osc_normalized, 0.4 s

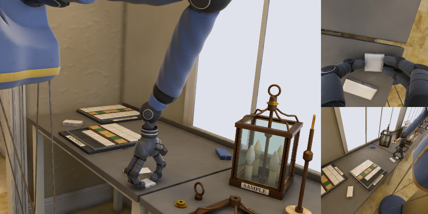R 239 -533 8, 0 1 -100, -97 22 1, 42, tips 0 -34 159, 15 30 160, -15 31 159. Base. Camera -726 -1179 553, 83 52 -22, 54 -84 6

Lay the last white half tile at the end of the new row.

[0.004, 0.002, 0.016, 0.000, 0.000, 0.000, 0.65, 0.000, 0.010, -0.006, 0.000, -0.007, 0.001, 0.000, -0.014, -0.003, 0.000, 0.000, 0.000]
